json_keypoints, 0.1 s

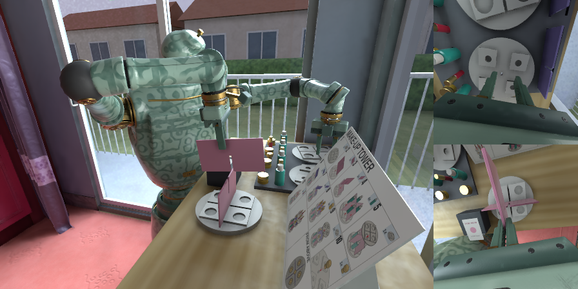R 462 -3 229, 1 13 -99, 72 -69 -8, 4. L 502 409 117, 0 0 -100, 89 46 0, 37. Base. Camera 989 -305 469, -82 44 -37, 49 87 -4
{"right": {"points": [461.0, -19.0, 348.1, 453.7, 4.8, 230.1, 471.0, -11.7, 228.2]}, "left": {"points": [501.8, 409.2, 237.4, 526.8, 422.2, 117.3, 476.3, 395.8, 117.4]}, "base": [0.0, 0.0, 0.000]}

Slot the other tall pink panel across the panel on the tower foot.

{"right": {"points": [460.2, -9.2, 340.1, 453.6, 0.8, 220.3, 467.5, -13.9, 220.0]}, "left": {"points": [501.6, 409.3, 237.5, 526.6, 422.2, 117.4, 476.1, 395.9, 117.6]}, "base": [-0.1, 0.1, 0.000]}
